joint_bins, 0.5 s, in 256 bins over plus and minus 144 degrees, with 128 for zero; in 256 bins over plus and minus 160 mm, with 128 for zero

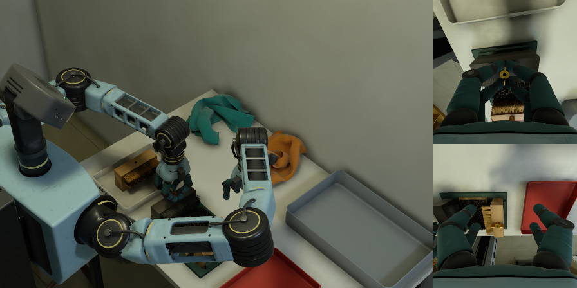R joints 123 62 -121 108 -76 84 -41, 452 -285 169, 0 0 -100, -13 -99 0, 91, tips 19 -54 131, 19 54 131, -19 54 131, -19 -54 131. L joints 86 3 -91 88 -94 89 69, 403 -77 100, 0 0 -100, 96 -27 0, 0, tips 19 7 130, 19 -7 130, -19 -8 130, -19 6 130. Torso joints 640. Base. Camera -506 -957 1497, 56 45 -69, 65 -76 2

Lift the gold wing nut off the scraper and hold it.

128 128 128 128 128 128 128 209 128 128 128 128 128 128 128 128 128 128 128 128 128 128 128 128 128 129 144 0 128 128 128 128 128 128 128 128 128 128 128 128 128 128 128 128
